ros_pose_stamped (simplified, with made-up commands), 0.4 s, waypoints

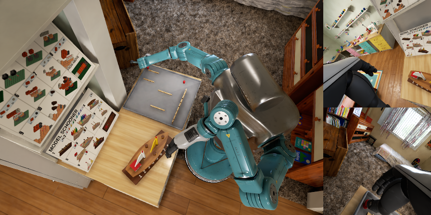R 270 -738 63, -1 -20 -98, -73 -67 14, 23, tips 15 28 124, 21 66 125, 4 66 125. L 448 70 571, 0 0 -100, -100 0 0, 96, tips 15 12 123, 21 -106 124, 4 -106 125. Base. Camera 610 233 1273, -20 -42 -88, -90 44 0
right_pose: {position: {x: 0.2696, y: -0.7375, z: 0.0626}, orientation: {x: 0.912, y: -0.398, z: 0.036, w: 0.095}}
right_gripper: {position: 0.0230}
right_thumb: {thumb_x: 0.0149, thumb_y: 0.0279, thumb_z: 0.1242}
right_index: {index_x: 0.0209, index_y: 0.0658, index_z: 0.1253}
right_middle: {middle_x: 0.0040, middle_y: 0.0660, middle_z: 0.1249}
left_pose: {position: {x: 0.4485, y: 0.0704, z: 0.5705}, orientation: {x: 0.707, y: -0.707, z: -0.001, w: 0.002}}
left_gripper: {position: 0.0960}
left_thumb: {thumb_x: 0.0152, thumb_y: 0.0120, thumb_z: 0.1231}
left_index: {index_x: 0.0212, index_y: -0.1057, index_z: 0.1242}
left_middle: {middle_x: 0.0041, middle_y: -0.1062, middle_z: 0.1253}
base: {forward: 0.0000, left: 0.0000, turn_left: 0.000}

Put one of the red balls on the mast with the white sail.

right_pose: {position: {x: 0.2669, y: -0.7360, z: 0.0520}, orientation: {x: 0.887, y: -0.451, z: 0.031, w: 0.097}}
right_gripper: {position: 0.0234}
right_thumb: {thumb_x: 0.0153, thumb_y: 0.0272, thumb_z: 0.1243}
right_index: {index_x: 0.0211, index_y: 0.0667, index_z: 0.1255}
right_middle: {middle_x: 0.0041, middle_y: 0.0661, middle_z: 0.1249}
left_pose: {position: {x: 0.4483, y: 0.0705, z: 0.5706}, orientation: {x: 0.707, y: -0.707, z: -0.001, w: 0.002}}
base: {forward: -0.0002, left: 0.0002, turn_left: 0.000}
